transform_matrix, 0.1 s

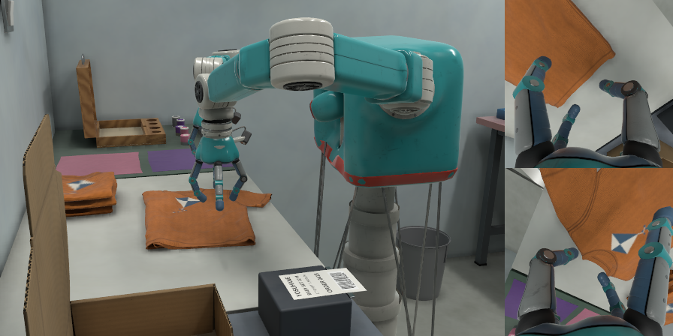R 409 -104 111, 0 1 -100, 100 0 0, 44, tips 0 -29 123, 96 0 109, 0 29 123, -95 0 110. L 404 220 111, 0 0 -100, -100 1 0, 45, tips 0 29 123, 71 0 122, 0 -29 123, -96 0 108. Base. Camera 442 1283 484, -10 -95 -28, -99 10 0
right matrix: -0.005 1.000 0.001 0.409 1.000 0.005 0.013 -0.104 0.013 0.001 -1.000 0.111; gripper: 0.044; thumb: 0.000 -0.029 0.123; index: 0.096 0.000 0.109; middle: 0.000 0.029 0.123; ring: -0.095 0.000 0.110
left matrix: -0.005 -1.000 0.002 0.404 -1.000 0.005 -0.001 0.220 0.001 -0.002 -1.000 0.111; gripper: 0.045; thumb: 0.000 0.029 0.123; index: 0.071 0.000 0.122; middle: 0.000 -0.029 0.123; ring: -0.096 0.000 0.108
base: 0.000 0.000 0.000

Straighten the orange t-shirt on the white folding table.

right matrix: -0.013 1.000 -0.001 0.406 1.000 0.013 0.013 -0.105 0.013 0.000 -1.000 0.098; gripper: 0.045; thumb: 0.000 -0.030 0.123; ring: -0.096 0.000 0.109
left matrix: 0.003 -1.000 0.009 0.401 -1.000 -0.003 -0.002 0.218 0.002 -0.009 -1.000 0.099; index: 0.092 0.000 0.112
